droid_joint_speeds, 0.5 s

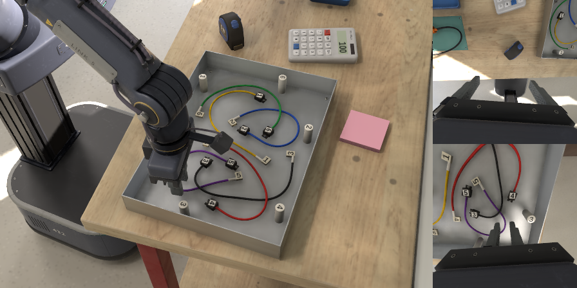R joints 2 50 -15 74 -10 53 -17, 568 -310 31, 0 1 -100, 20 -98 -1, 20. L joints -24 25 -6 102 -19 61 28, 432 123 174, 0 0 -100, 0 -100 0, 110. Torso joints 541. Camera 871 -722 784, -29 54 -79, 91 41 -5

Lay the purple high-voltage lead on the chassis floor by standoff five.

[0.01, 0.04, -0.01, 0.00, -0.01, -0.06, 0.01, 1.00, 0.00, 0.00, 0.00, 0.00, 0.00, 0.00, 0.00, 0.00, 0.000]
